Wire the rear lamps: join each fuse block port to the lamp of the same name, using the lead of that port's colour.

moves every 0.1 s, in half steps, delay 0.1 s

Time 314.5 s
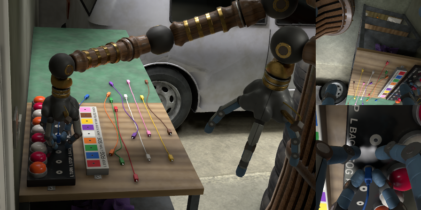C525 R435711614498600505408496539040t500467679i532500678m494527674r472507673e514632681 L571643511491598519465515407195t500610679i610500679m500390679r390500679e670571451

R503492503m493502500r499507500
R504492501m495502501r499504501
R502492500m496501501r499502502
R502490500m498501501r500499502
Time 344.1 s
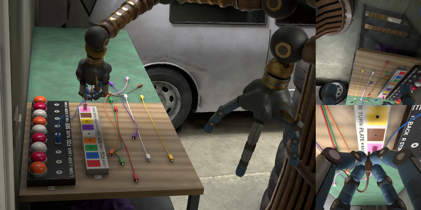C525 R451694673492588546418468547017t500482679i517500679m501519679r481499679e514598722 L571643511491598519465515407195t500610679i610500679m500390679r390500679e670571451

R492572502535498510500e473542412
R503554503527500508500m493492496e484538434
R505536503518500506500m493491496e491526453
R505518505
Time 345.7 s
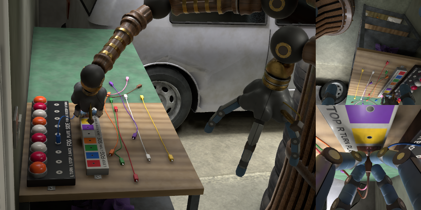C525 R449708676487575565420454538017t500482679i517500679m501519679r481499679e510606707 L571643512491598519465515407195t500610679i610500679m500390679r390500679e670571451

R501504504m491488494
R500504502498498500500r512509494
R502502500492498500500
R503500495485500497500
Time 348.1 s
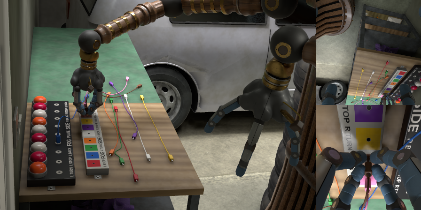C525 R450708674499600506416496554016t500482679i517500679m501518679r482499679e526611738 L571643512491598519465515407195t500610679i610500679m500390679r390500679e670571451

Rm490483490
Rm489483490
hold
Rr516512491
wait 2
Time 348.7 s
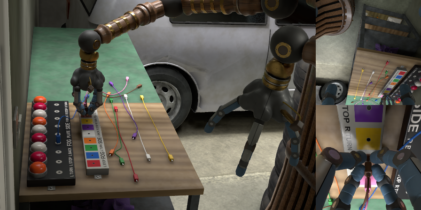C525 R450708674499600506416496554016t500482679i517500679m501518679r481499679e526611738 L571643512491598519465515407195t500610679i610500679m500390679r390500679e670571451

hold
hold
Rr517513490
hold
Rm488483489
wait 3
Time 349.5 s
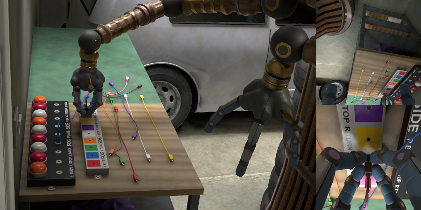C525 R450708674499600506416496554016t500482679i517500679m501518679r481499679e526611738 L571643512491598519465515407195t500610679i610500679m500390679r390500679e670571451

Rm488483490r518514490
hold
hold
hold
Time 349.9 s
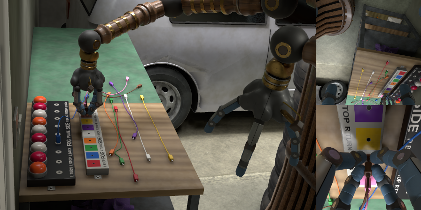C525 R450708674499600506416496554016t500482679i517500679m501518679r481499679e526611738 L571643512491598519465515407195t500610679i610500679m500390679r390500679e670571451

Rr519514489
Rm487483490
hold
Rr519514488
hold
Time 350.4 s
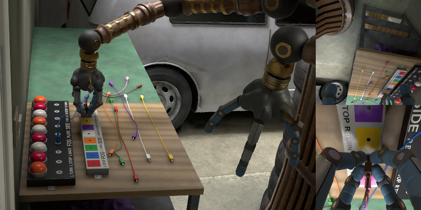C525 R450708674499600506416496554016t500482679i517500679m501518679r481499680e526611738 L571643512491598519465515407195t500610679i610500679m500390679r390500679e670571451

Rm487482490r520514488
Rr520514488
hold
Rr520514487
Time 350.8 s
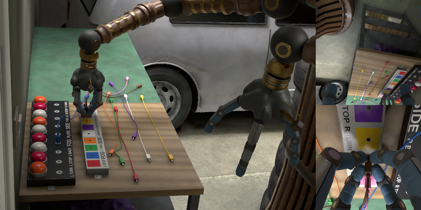C525 R449708674499600506416496554016t500482679i517500679m501518679r481499679e526611738 L571643512491598519465515407195t500610679i610500679m500390679r390500679e670571451

hold
Rm486482490
hold
Rr520515487
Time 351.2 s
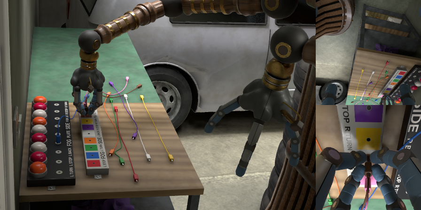C525 R449708674499600506416496554016t500482679i517500679m501519679r482499679e526611738 L571643512491598519465515407195t500610679i610500679m500390679r390500679e670571451

Rm486481489
R503500503r520515487
R503500505
R503502505m486481488
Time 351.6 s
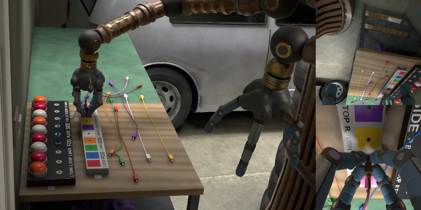C525 R450708674499600506416496554017t500482679i517500679m501519680r482500679e526611738 L571643512491598519465515407195t500610679i610500679m500390679r390500679e670571451

R501502506
R499502504r520515487
R498504500m485481488
hold
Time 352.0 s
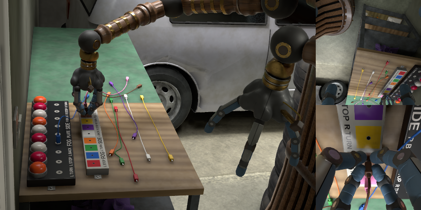C525 R449708675499600506416496554016t500482679i517500679m501518679r482499679e526612738 L571643512491598519465515407195t500610679i610500679m500390679r390500679e670571451

R504504501
R504504501
R504504499
R504504499m485480488r521516487
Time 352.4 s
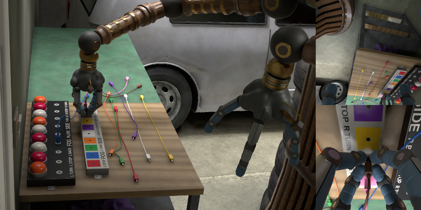C525 R449709675499600506416496554016t500482679i517500679m501518679r482499679e526612738 L571643512491598519465515407195t500610679i610500679m500390679r390500679e670571451

R504506499
hold
R502506501m484480488
hold
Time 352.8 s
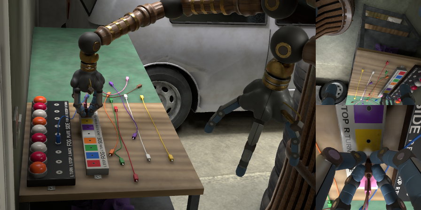C525 R449709674499600506416496554016t500482679i517500679m501519679r482499679e526613738 L571643512491598519465515407195t500610679i610500679m500390679r390500679e670571451

R502506501
Rr521516487
R502504501m484479487
hold
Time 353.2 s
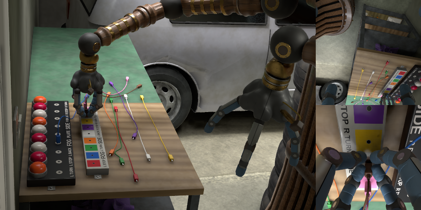C525 R450710674499600506416496554016t500482679i517500679m501519679r482500679e526613737 L571643512491598519465515407195t500610679i610500679m500390679r390500679e670571451

hold
hold
R502506500t500494500i506500500m484485487r515517487e497498495
R503508497t500489500i512500500m484493488r508517488
R503506495t500485500i515500500m484500489r501517489
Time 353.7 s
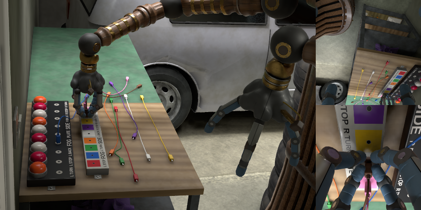C525 R450711674499600506416496554024t500477679i522500678m499520677r480501677e526612737 L571643512491598519465515407195t500610679i610500679m500390679r390500679e670571451

R503502495m485501491r500515491
R501498498m487500493r500512493
R501494498i504500501m489499497r500512496
R502492500t500498501i503500501m489499498r501511498
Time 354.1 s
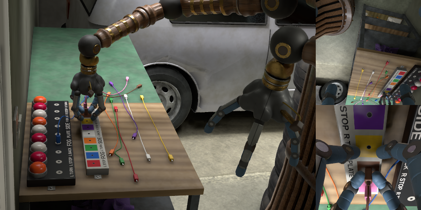C525 R450711672499600506416496554041t500467678i532500678m492528673r472508673e525613737 L571643511491598519465515407195t500610679i610500679m500390679r390500679e670571451

R502492500t500503499i496500498m503504502r497496502
R500488500t500508497i488500495m508498501r503491501
R502486500t500513495i481500492m509490498r510491498
Rt500510495i485500493m506489497r511495496
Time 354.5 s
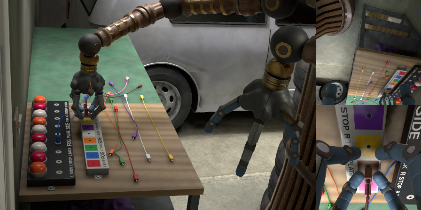C525 R450709672499600506416496554034t500474676i523500675m498528674r473502674e525612737 L571643512491598519465515407195t500610679i610500679m500390679r390500679e670571451

Rt500492503i511500504m502506505r493498505
hold
hold
R500488502494500499500
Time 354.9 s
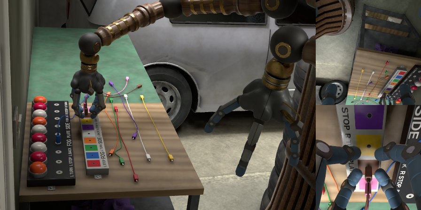C525 R450709672499600506416496554046t500467679i532500678m500533679r467500679e525612737 L571643512491598519465515407195t500610679i610500679m500390679r390500679e670571451

R502472501487500499500i502500501
R507450502483500496500e514488525
R516436500480500494500e518484531
R542436488480500494500e528492539
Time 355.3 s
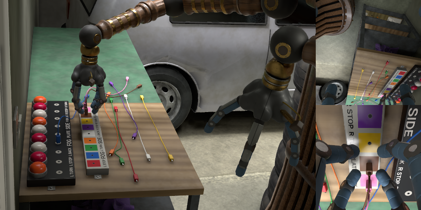C525 R452700671501600494416504554048t500466679i534500679m500534679r466500679e529610743 L571643512491598519465515407195t500610679i610500679m500390679r390500679e670571451

R570450475480500494500e537504545
R587472467478500495500e544518545
R592490465478500495500
R596500463480500494500
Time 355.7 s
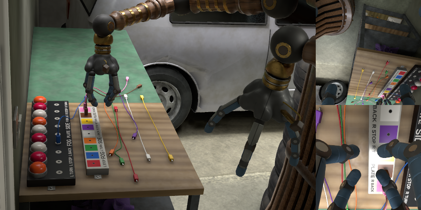C525 R469693664504598479416514553048t500466679i534500679m500534679r466500679e539613753 L571643512491598519465515407195t500610679i610500679m500390679r390500679e670571451

R596506463480500493500e551544533
R596512463478500493500e552546529
R596514465478500493500e558550527
R596516465478500495500e558554521
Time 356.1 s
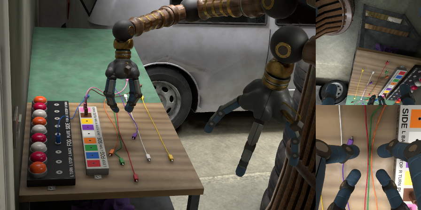C525 R487694656507594466417524550048t500466679i534500679m500534679r466500679e548620759 L571643512491598519465515407195t500610679i610500679m500390679r390500679e670571451

R594516463478500495500e560554519
R596516463478500493500
R594518465480500493500
R591522466480498494500
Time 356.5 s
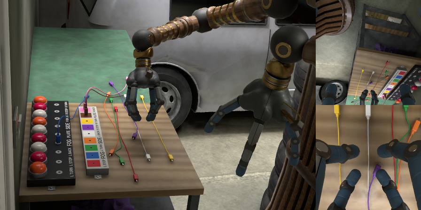C525 R510698646510586450418536545048t500466679i534500679m500534679r466500679e566635764 L571643512491598519465515407195t500610679i610500679m500390679r390500679e670571451

R587522467478498495500e567550506
R574522472478500495500
R557524480480500494500
R535522490485500495500
